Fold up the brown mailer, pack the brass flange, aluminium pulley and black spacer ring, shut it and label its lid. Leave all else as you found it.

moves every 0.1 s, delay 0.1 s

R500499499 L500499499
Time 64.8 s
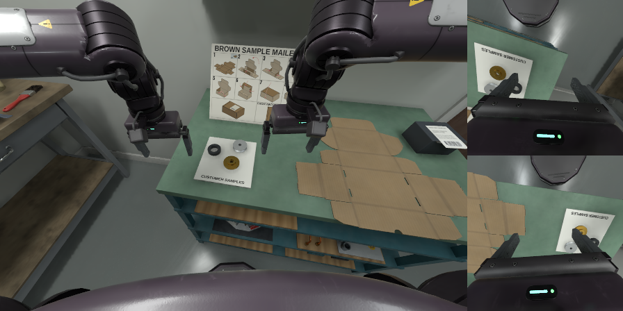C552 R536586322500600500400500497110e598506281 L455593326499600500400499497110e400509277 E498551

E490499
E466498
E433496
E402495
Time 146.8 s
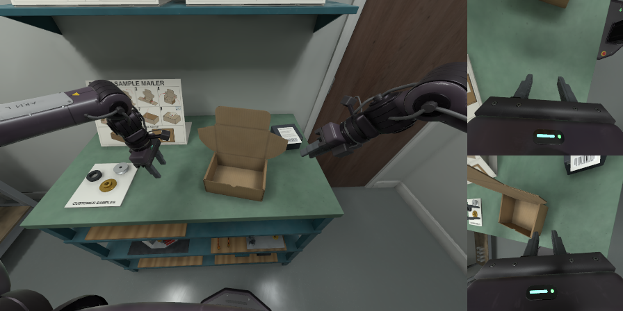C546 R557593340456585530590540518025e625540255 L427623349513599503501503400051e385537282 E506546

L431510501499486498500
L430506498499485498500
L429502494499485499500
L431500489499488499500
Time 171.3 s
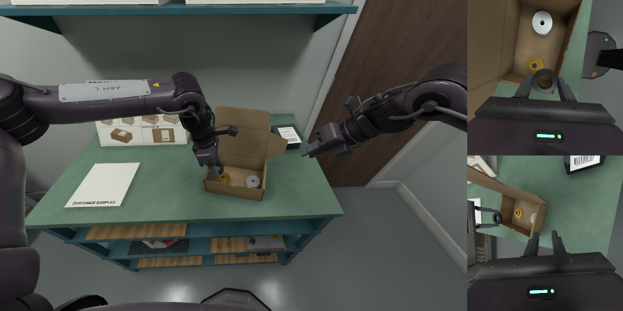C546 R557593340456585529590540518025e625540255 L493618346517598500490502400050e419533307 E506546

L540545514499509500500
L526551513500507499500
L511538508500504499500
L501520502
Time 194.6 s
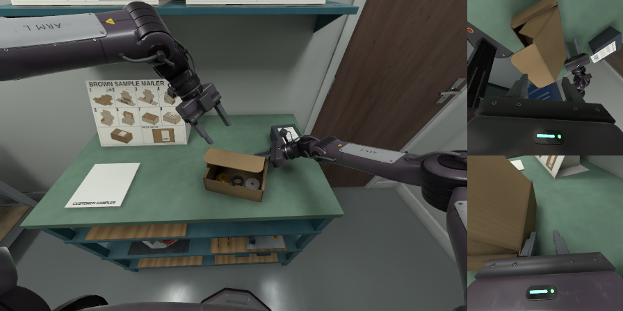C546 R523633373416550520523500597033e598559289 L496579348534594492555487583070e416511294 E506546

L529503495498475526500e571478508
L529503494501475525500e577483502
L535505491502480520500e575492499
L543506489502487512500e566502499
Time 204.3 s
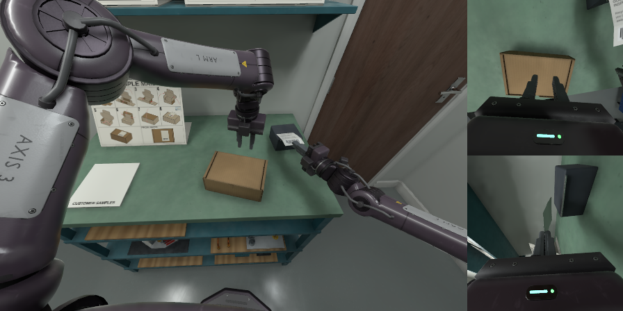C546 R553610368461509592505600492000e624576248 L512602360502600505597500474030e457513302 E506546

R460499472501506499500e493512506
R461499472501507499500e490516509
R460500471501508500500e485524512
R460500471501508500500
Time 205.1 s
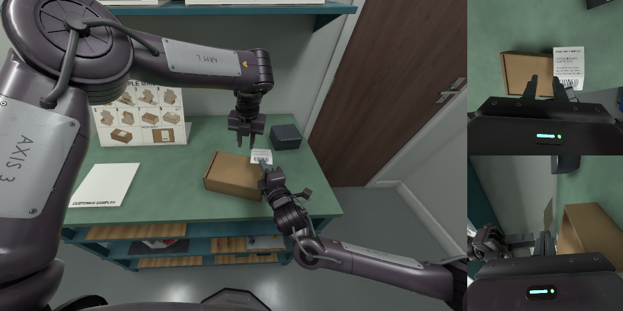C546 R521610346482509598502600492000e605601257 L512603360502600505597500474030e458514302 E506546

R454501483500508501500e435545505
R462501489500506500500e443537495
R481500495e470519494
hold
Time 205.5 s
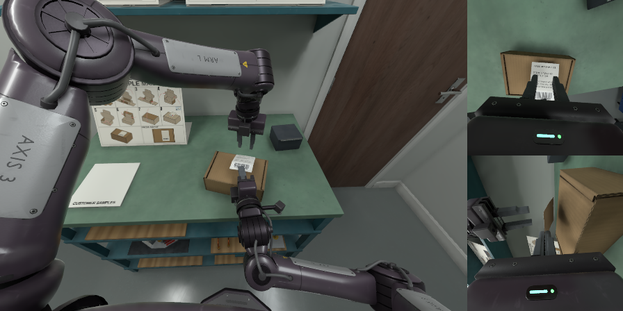C546 R506610341491510599501600490000e584615257 L512602360502600505597499474030e459514302 E506546

R501499499
hold
R500501499 L499504499
R499506498e501501495 L499511498
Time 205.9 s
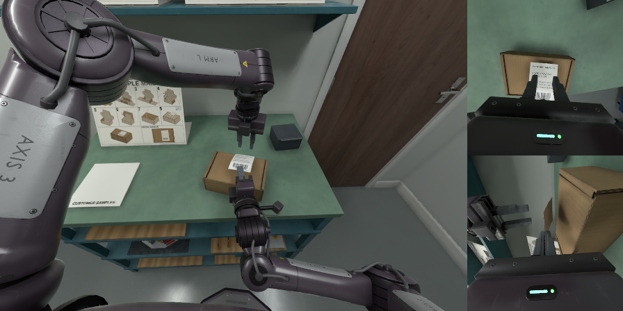C546 R506610341491509599501600491000e583615257 L512603360502600505597500474030e458514302 E506546

R500510497e501503490 L499518498
R501511497e502504489 L499520499
R501511498e502503492 L499520499e501517508
R501510498e503501495 L499519499501500501500e501519509
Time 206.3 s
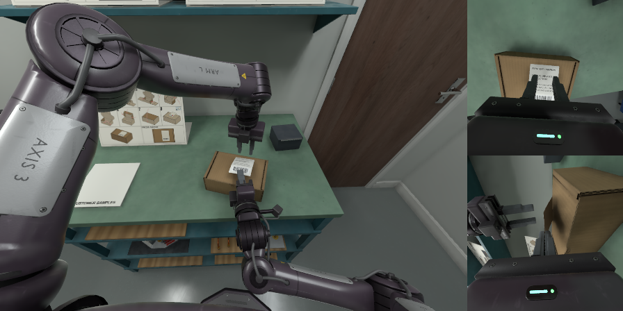C546 R507616341491509599501600491000e584617253 L512612360502600504597500474030e458519305 E506546

R500508498e503500497 L499519499
R499504498500499500500 L500518499
L500515498
L500512498
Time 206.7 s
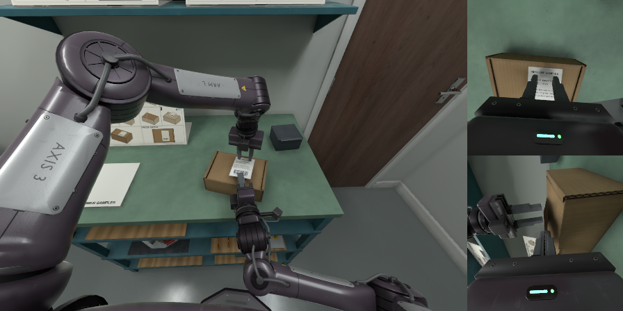C546 R507618340490509599501600491000e585617252 L512620360501600505597501474030e458524307 E506546

R500499499 L499509498
L499508499
L499506499
L499504499
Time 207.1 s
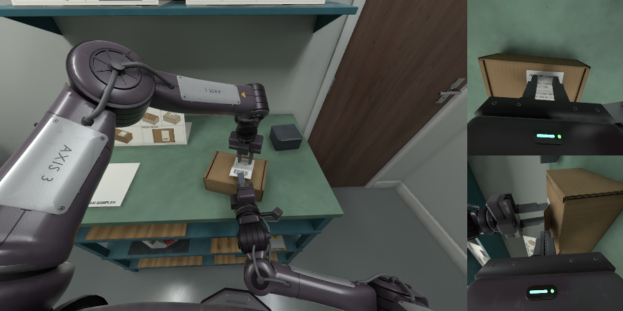C546 R507618341490509599501600491000e585617252 L512623360501600505597500474030e458526308 E506546

L499504499
hold
hold
R499499499500500499513
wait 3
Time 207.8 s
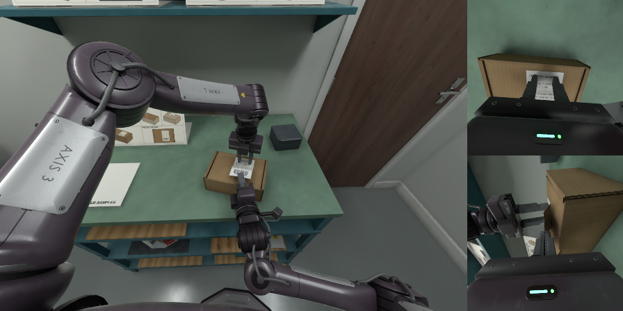C546 R507618341490509599501600491000e585617252 L512623360501600505597500474030e458526309 E506546

hold
hold
R500500495
R501498485e499507485
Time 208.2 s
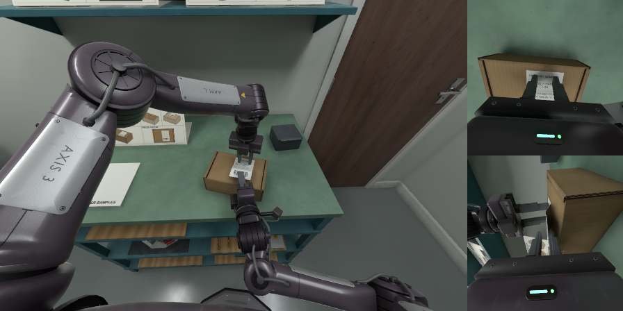C546 R507618341490509599501600491013e585617252 L512623360501600505597500474030e458526309 E506546

R503497476e499510474
R503497473e499508471
R511496476e506503468 L498498497
R529495480e524494467 L497488492
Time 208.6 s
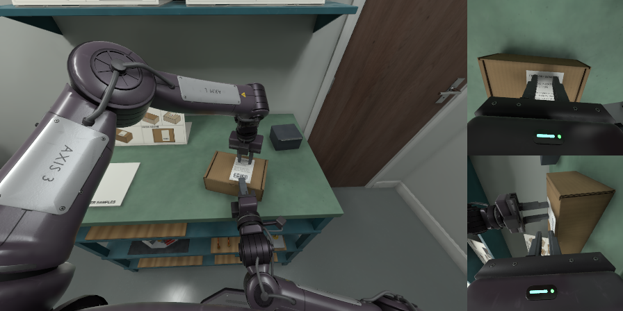C546 R510617330490510599501600490013e586620239 L512623360501600505597501474030e458526308 E506546

R543492484e541482476 L496483485
R548491490501500500500e549471487 L495492476
R550492497e549464492 L494503476
R550493502e547457494 L496508487
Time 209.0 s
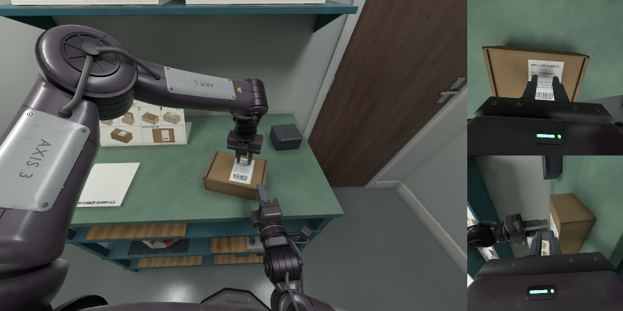C546 R530613325490509599501600491013e606609231 L510620352501600506597501474030e451521308 E506546

R539494503 L498510497
R519496501 L499510500
L499507499
L498503498
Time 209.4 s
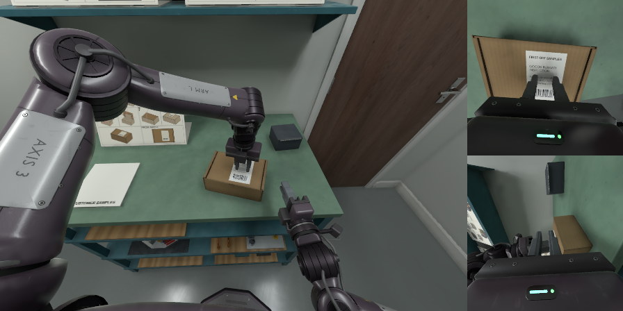C546 R541612326490509599501600491013e615598229 L510623351501600505597501474030e451523308 E506546

hold
hold
L497498496
L496487491
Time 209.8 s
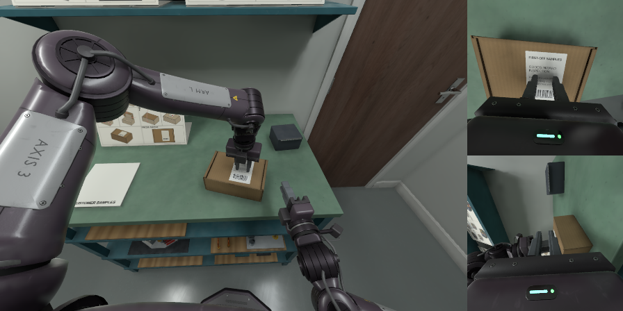C546 R541612326490509599501600491013e615599229 L509623351501600505597501474030e451523308 E506546

L495482485
L493492476
L493504476
L496509487
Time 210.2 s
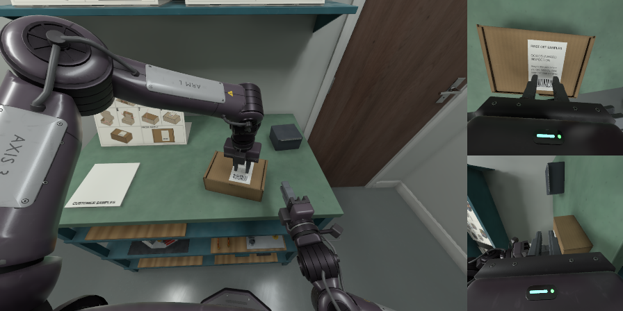C546 R541612326490509599501600491013e615599229 L507620343501600506597501474030e445520307 E506546

L499510497
L499510500
L499507499
hold
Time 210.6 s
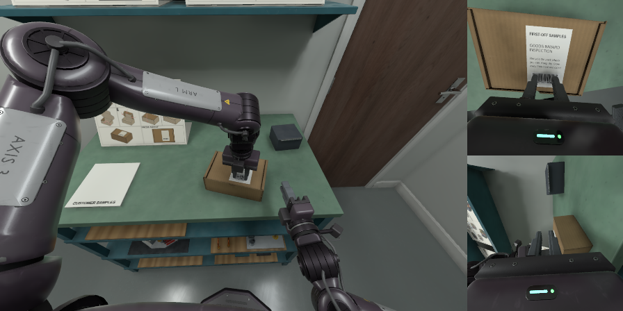C546 R541612326490509599501600491013e615599228 L507624342501600505597501474030e445522308 E506546

L499503498
hold
hold
hold
R499499500500500500540 L499488498500500500530e501492496
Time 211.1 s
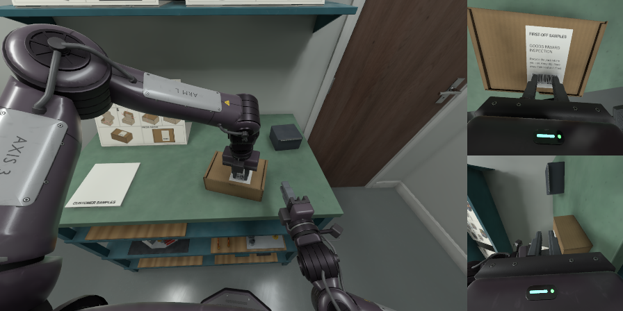C546 R541612326490509599501600491013e615599229 L507624342501600505597501474030e445522308 E506546

R499499500500500500540 L497473499500500499500e495484492
R499499498500500500540 L488461502502500495500
R499499498500500500540 L475458504503501491500
R497499498500500500540 L461465508504502489500
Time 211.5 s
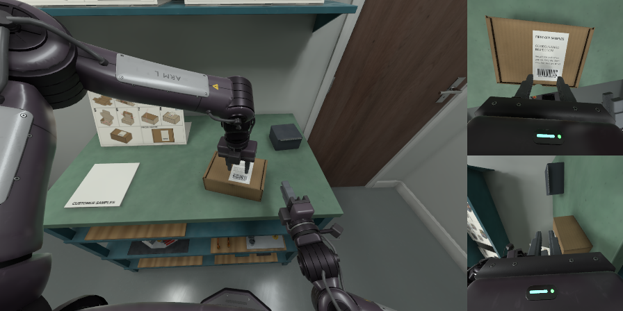C546 R540612326490509599501600491029e615599229 L501609343508599508596495474060e433514303 E506546

R497499499500500500531 L453474510504502489500
L450478511504501489500
L451478512504501489500e445505471
L451478511504502490500e448514471
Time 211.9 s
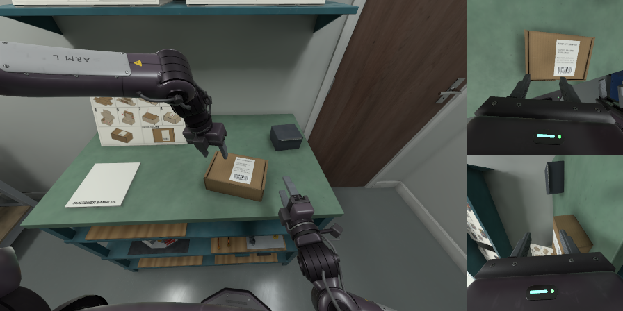C546 R541612326490510599501600490060e616599228 L481598348525596514593480471060e407514292 E506546

L454480510504502491500e455520474
R500499499 L471489505502501494500
L491496501
hold
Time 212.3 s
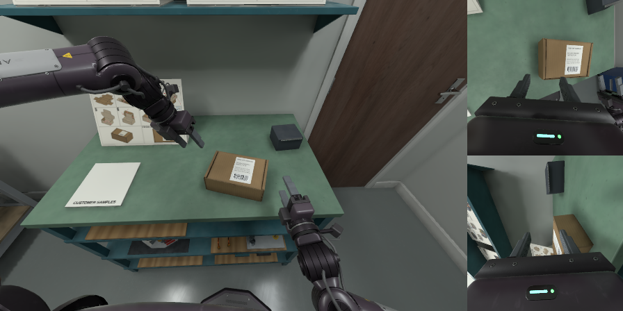C546 R541612326490510599501600491060e617598229 L469593352534592516590472468060e394520284 E506546

hold
hold
hold
hold
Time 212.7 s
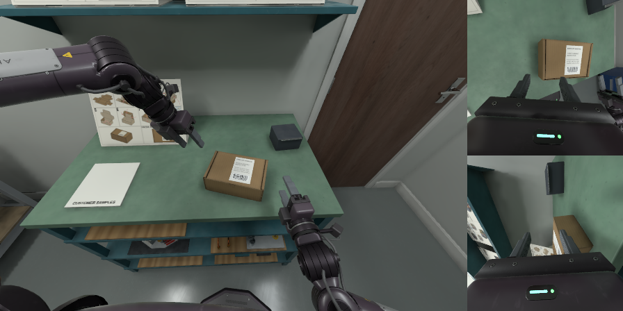C546 R541612326490509599501600491060e616599229 L469593352534593516591472468060e394520284 E506546

R500500498 L500498498
R501500498
L501499499
hold
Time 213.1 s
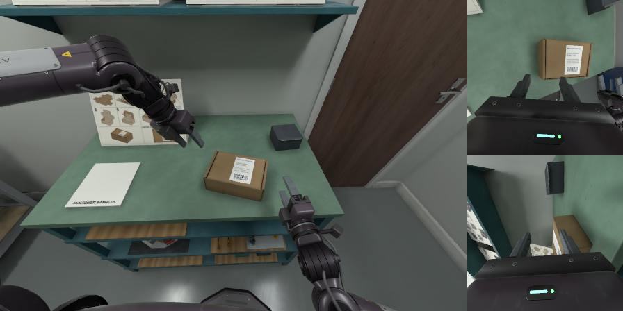C546 R541612326490509599501600491060e616598229 L469593351534593516591472468060e394520284 E506546

hold
hold
hold
hold
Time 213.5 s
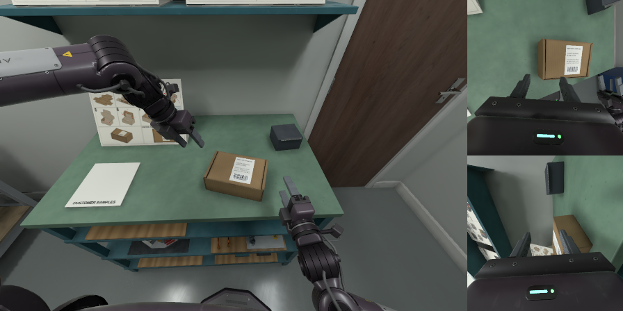C546 R541612326490509599501600491060e616598228 L469593351534593516591472468060e394520284 E506546

hold
hold
hold
hold
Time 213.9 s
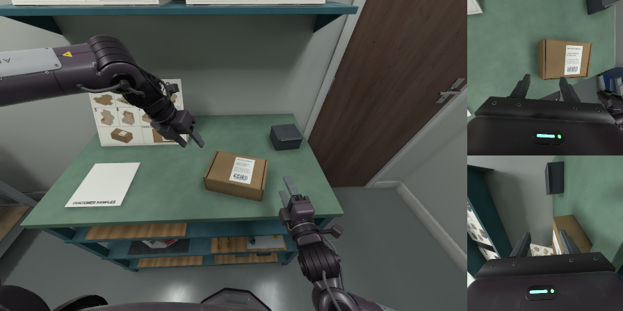C546 R541612326490509599501600491060e616598228 L469593351534593516591472468060e394520284 E506546

done
